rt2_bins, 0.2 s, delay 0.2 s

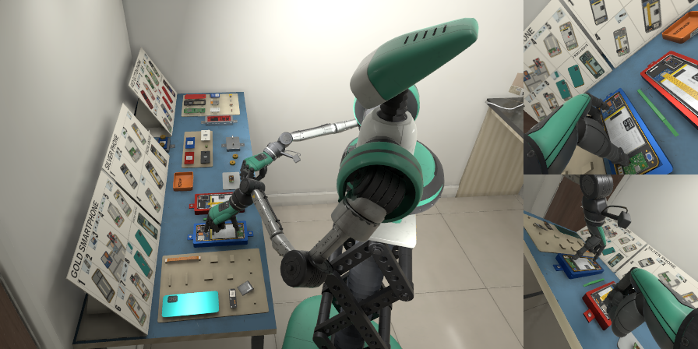R 436 -145 924, 26 35 -90, 55 71 44, 0, tips 21 44 80, 17 47 124, 6 44 74, -10 40 66, -22 39 59. L 473 58 893, 1 -3 -100, -94 -34 0, 64, tips 15 7 125, 15 -100 126, 6 -44 70, -10 -40 61, -22 -40 55. Base. Camera 88 1031 1941, 19 -76 -62, -97 -26 2

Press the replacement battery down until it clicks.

0 131 140 128 128 131 126 255 128 128 128 128 128 128 128 128 128 128 128 128 128 128 128 135 139 128 129 128 100 122 128 121 127 128 136 127 128 128 128 128 128 128 128 128 128 128 128 128
